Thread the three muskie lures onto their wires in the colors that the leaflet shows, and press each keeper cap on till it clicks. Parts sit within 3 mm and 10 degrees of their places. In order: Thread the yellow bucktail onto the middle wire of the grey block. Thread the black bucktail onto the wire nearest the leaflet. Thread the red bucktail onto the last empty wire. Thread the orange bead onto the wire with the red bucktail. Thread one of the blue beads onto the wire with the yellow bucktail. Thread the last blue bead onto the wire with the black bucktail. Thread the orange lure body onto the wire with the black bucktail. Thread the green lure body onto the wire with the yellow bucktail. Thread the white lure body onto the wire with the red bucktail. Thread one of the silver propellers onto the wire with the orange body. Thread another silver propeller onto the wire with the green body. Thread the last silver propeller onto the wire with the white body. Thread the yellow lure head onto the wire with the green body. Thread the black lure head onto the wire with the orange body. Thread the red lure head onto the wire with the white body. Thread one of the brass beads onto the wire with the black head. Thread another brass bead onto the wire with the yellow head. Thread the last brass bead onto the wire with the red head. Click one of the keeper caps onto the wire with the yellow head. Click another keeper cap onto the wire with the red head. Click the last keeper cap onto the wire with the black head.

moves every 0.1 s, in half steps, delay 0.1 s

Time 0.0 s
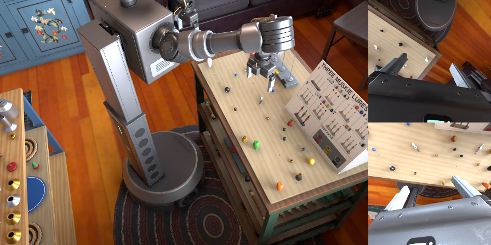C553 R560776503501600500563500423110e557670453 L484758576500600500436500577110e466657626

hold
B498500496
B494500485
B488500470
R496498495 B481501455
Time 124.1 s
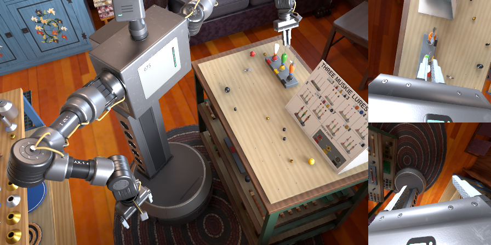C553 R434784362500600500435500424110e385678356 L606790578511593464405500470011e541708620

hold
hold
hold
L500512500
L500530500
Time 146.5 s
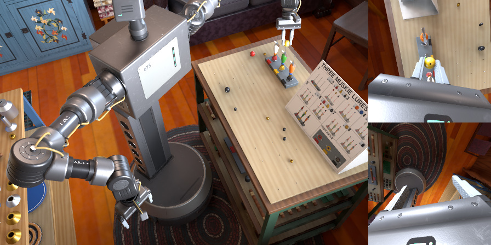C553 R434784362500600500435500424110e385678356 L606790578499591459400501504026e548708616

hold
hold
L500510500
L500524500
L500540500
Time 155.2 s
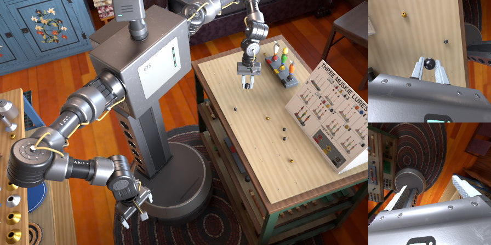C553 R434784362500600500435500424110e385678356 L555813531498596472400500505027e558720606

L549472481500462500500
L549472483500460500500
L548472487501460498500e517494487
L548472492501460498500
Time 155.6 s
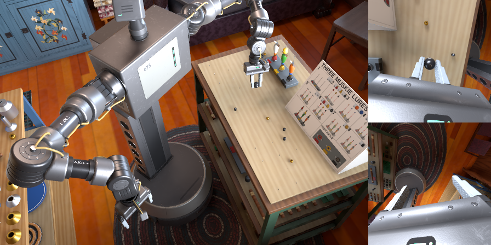C553 R434784362500600500435500424110e385678356 L565807527506596473403499477027e560720604

L549472496500462500500
L548474500500462500500
L547474504500462500500
L547474509500460500500
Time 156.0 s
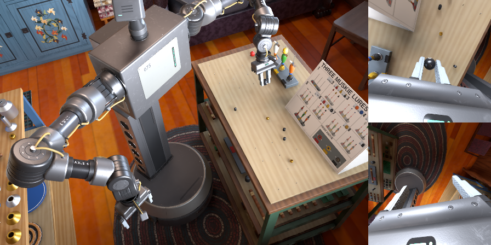C553 R434784362500600500435500424110e385678356 L576801526514596476413500451027e562719602

L546474515500460500500
L546474520502462499500
L545476524502462499500
L544476528500460500500
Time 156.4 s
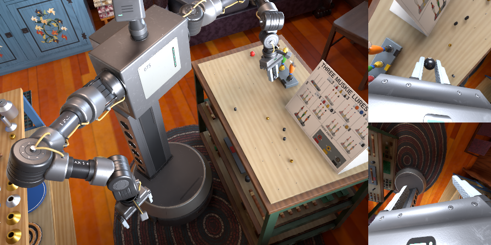C553 R434784362500600500435500424110e385678356 L585796529520596480430500429027e562718601

L544476535499460498500
L544476541499462498500
L543478545502462499500
L542478548500460500500
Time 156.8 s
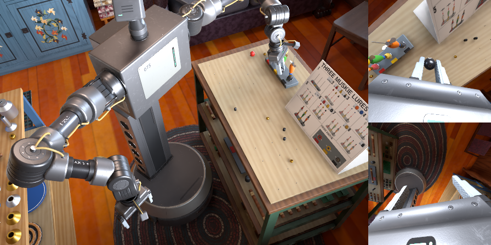C553 R434784362500600500435500424110e385678356 L595791537525596486453500412027e561716603

L542478548500460500500
L542478548502460499500
L542476548502460499500
L540478548500462500500
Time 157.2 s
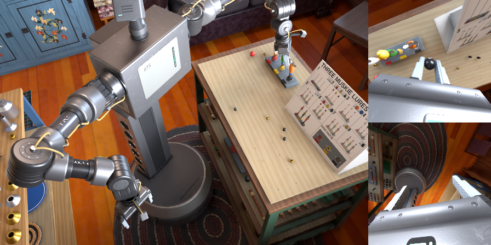C553 R434784362500600500435500424110e385678356 L604787547527596494480500402027e560715604

Re500502500 L536484543500468500500e499486502
L532486536502472499500e499482498
Re502498499 L531488534501472498500e503480497
L523508528502478499500e501490496
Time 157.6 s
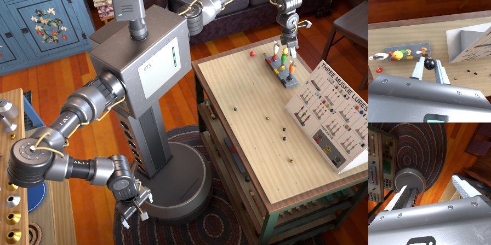C553 R434784362500600500435500424110e385678356 L611783555528596501503500400027e560712604

L513526517500488500500e501500498
L505528509
L501518504
hold
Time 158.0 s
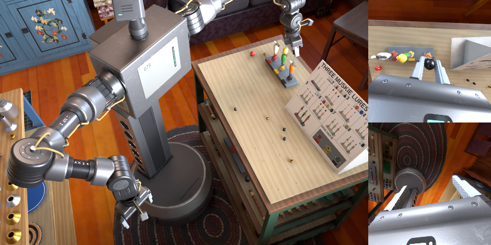C553 R434784362500600500435500424110e385678356 L614788559527596503511500401027e560712604

hold
hold
hold
hold
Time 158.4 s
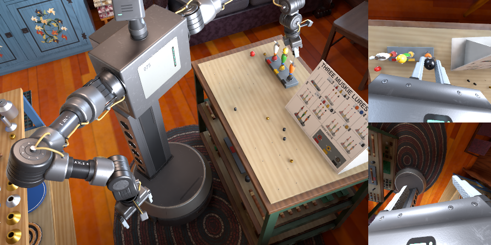C553 R434784362500600500435500424110e385678356 L613788558528596503511500401027e560712604

L500502500500498500500
L500506500
L500508500
L500510500
L500510500
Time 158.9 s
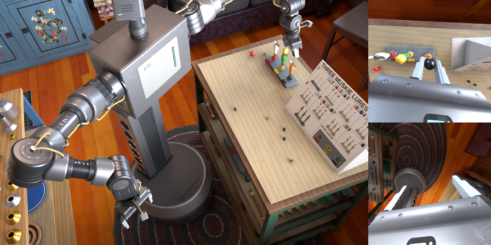C553 R434784362500600500435500424110e385678356 L613789558528596503511500401027e560712604

L500508500
hold
hold
hold
L500510500
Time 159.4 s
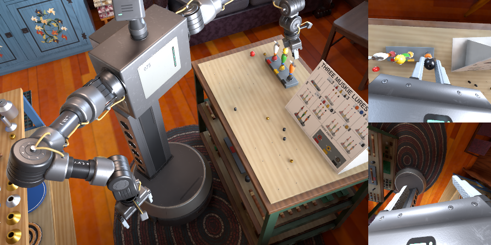C553 R434784362500600500435500424110e385678356 L613790558528596503511500401027e560713604

L500524500
L500540500
L500546500
L500540500
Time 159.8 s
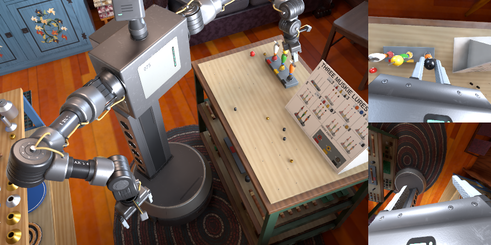C553 R434784362500600500435500424110e385678356 L614798558527596503512500401027e561714603

L500526500
L500514500
L498508501500500500513
hold
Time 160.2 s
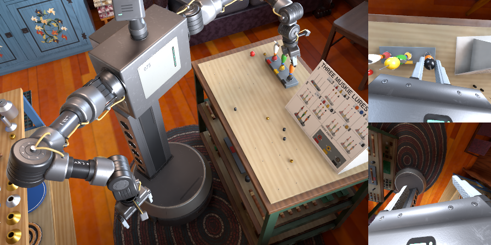C553 R434784362500600500435500424110e385678356 L613802558528596503511500401027e561714603

hold
hold
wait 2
L500492500
L498486499
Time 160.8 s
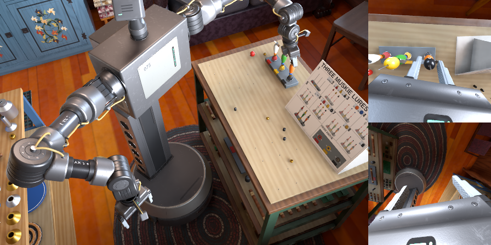C553 R434784362500600500435500424110e385678356 L613801559527596503511500401040e561714603

L489480497
L473478500
L442482509500504500500
L418490525500510500503
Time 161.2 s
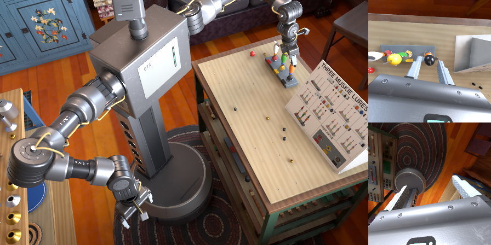C553 R434784362500600500435500424110e385678356 L610798558528596503511500401040e558714606

L415506551500516500500
L429518574500520500500e404526575
L444528590500524500500e393530573
L453534594500526500500
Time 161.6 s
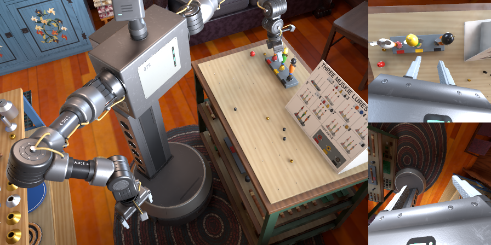C553 R434784362500600500435500424110e385678356 L594799570528596500499500400043e540719621

L458534596501526502500
L458532596501526502500
L459532592500524500500e404518534
L459534586499520498500
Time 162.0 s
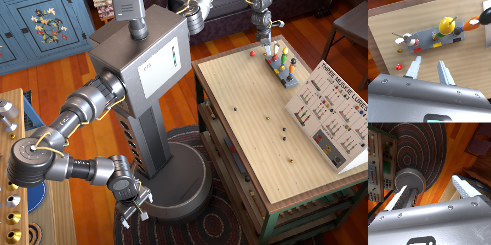C553 R434784362500600500435500424110e385678356 L585806590527596495480500402043e519722631

L465534571499514498500
L471532561500510500500
L474532552e460514506
L473534550
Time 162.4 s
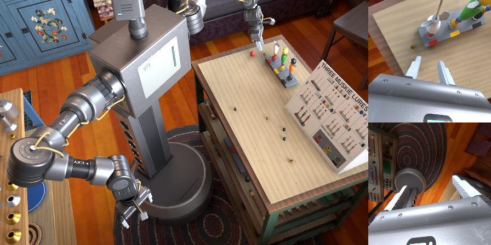C553 R434784362500600500435500424110e385678356 L579813605527596492471500404043e507724634

L472538551
L473538548
L481536535
L489536520
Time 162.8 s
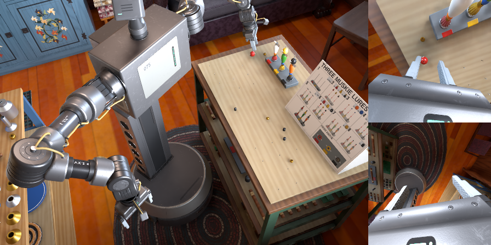C553 R434784362500600500435500424110e385678356 L573821615527596492471500404043e501727634

L497526509
L497514503
hold
hold
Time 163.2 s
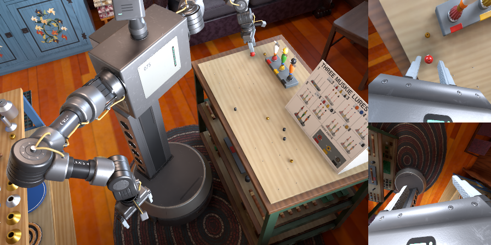C553 R434784362500600500435500424110e385678356 L572826617527596492471500404043e501728634

L500500500
hold
L502502499
L502512499500498500500e501516498
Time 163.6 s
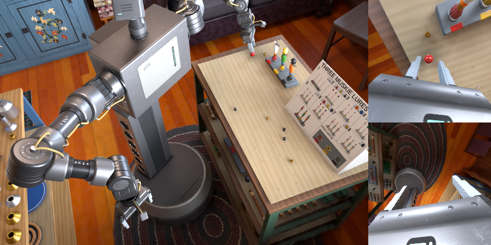C553 R434784362500600500435500424110e385678356 L572826617527596492471500404043e501729634

L500526500500494500500
L498540501500494500500
L500544500500494500500
L500538500
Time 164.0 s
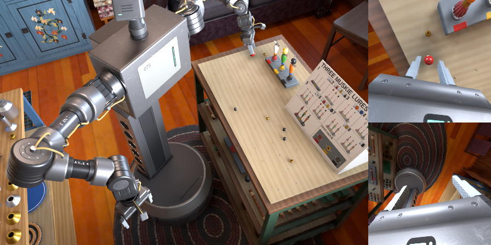C553 R434784362500600500435500424110e385678356 L572833617527596493475500403043e502734633

L500528500
L500518500
L500508500
L500502500
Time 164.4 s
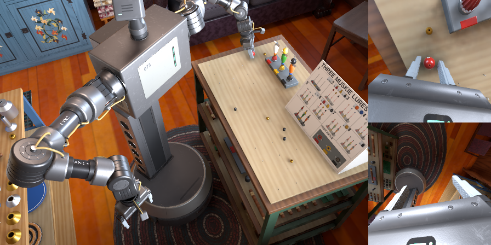C553 R434784362500600500435500424110e385678356 L572838617527596493475500403043e503736632

hold
L500500500500500500479
hold
hold
hold
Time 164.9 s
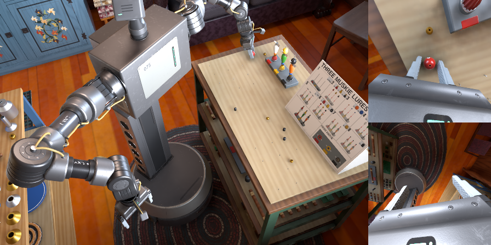C553 R434784362500600500435500424110e385678356 L572838617527596493475500403026e503736632

hold
hold
L500494500
L500484500
L500470500e493486504
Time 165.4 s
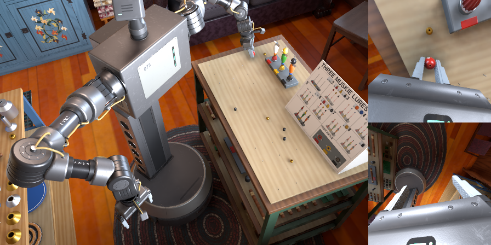C553 R434784362500600500435500424110e385678356 L572836617527596493475500403026e503735633

L502454499e494476506
L508430493500498500500e496466507
L521408485500496500500e507450508
L535400477501494502500e522456504
